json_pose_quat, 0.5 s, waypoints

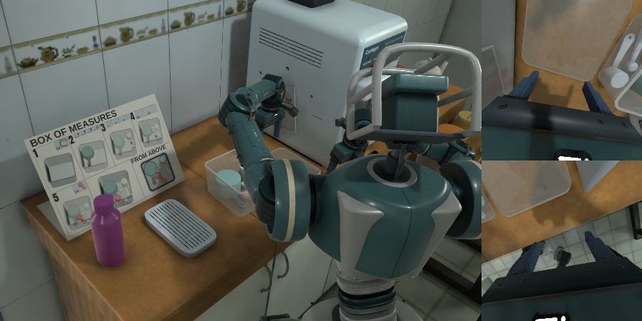R 423 -50 101, 18 9 -98, 52 -86 2, 86. L 608 157 95, -2 -3 -100, -69 72 -1, 86. Base. Camera -682 409 956, 80 -10 -59, -8 -99 6
{"right": {"position": [0.423, -0.050, 0.101], "rotation": [0.019, -0.958, -0.269, -0.097], "gripper": 0.086}, "left": {"position": [0.608, 0.157, 0.095], "rotation": [0.014, 0.374, -0.927, 0.011], "gripper": 0.086}, "base": [0.000, 0.000, 0.000]}

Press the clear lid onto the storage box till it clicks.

{"right": {"position": [0.452, 0.023, 0.060], "rotation": [0.004, -0.946, -0.324, -0.020]}, "left": {"position": [0.641, 0.191, 0.061], "rotation": [0.017, 0.345, -0.939, 0.011]}, "base": [0.000, 0.000, 0.001]}
